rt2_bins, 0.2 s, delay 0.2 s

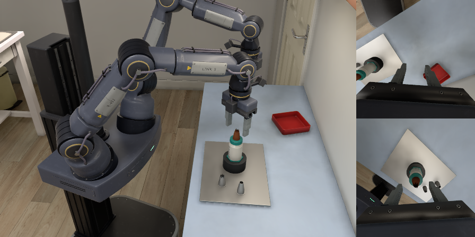R 505 77 179, 0 0 -100, 89 -46 0, 66. L 470 315 211, 0 0 -100, 25 97 0, 46. Base. Camera 734 -828 843, -37 74 -56, 91 42 -3

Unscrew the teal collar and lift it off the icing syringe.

0 128 128 117 128 128 128 101 128 128 128 128 128 128 148 128 128 128
